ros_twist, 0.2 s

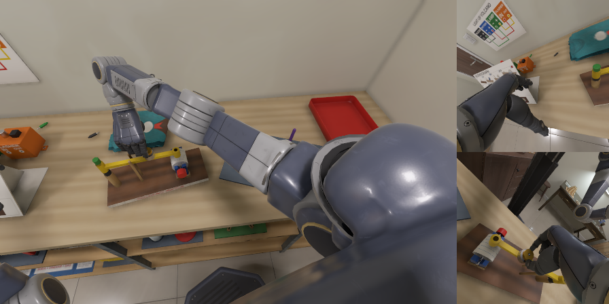R 554 -50 172, 2 1 -100, -95 30 -2, 11, tips 12 28 125, 15 64 126, 6 44 70, -10 40 63, -22 40 56. L 572 266 259, 0 0 -100, -100 0 0, 96, tips 15 12 123, 21 -106 124, 4 -106 125, -13 -107 122, -28 -104 102. Base. Camera 96 -41 675, 49 -35 -80, -57 -82 0

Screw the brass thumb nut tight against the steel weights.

right_twist: {linear: {x: 0.000, y: 0.000, z: 0.000}, angular: {x: 0.00, y: 0.00, z: 0.00}}
right_gripper: {position: 0.018}
right_thumb: {thumb_x: -0.006, thumb_y: -0.047, thumb_z: 0.006}
right_index: {index_x: -0.001, index_y: 0.042, index_z: 0.006}
right_middle: {middle_x: 0.000, middle_y: 0.000, middle_z: 0.000}
right_ring: {ring_x: 0.000, ring_y: 0.000, ring_z: 0.000}
right_little: {little_x: 0.000, little_y: 0.000, little_z: 0.000}
left_twist: {linear: {x: 0.000, y: 0.000, z: 0.000}, angular: {x: 0.00, y: 0.00, z: 0.00}}
left_gripper: {position: 0.096}
left_thumb: {thumb_x: 0.000, thumb_y: 0.000, thumb_z: 0.000}
left_index: {index_x: 0.000, index_y: 0.000, index_z: 0.000}
left_middle: {middle_x: 0.000, middle_y: 0.000, middle_z: 0.000}
left_ring: {ring_x: 0.000, ring_y: 0.000, ring_z: 0.000}
left_little: {little_x: 0.000, little_y: 0.000, little_z: 0.000}
cmd_vel: {linear: {x: 0.000, y: 0.000}, angular: {z: 0.00}}
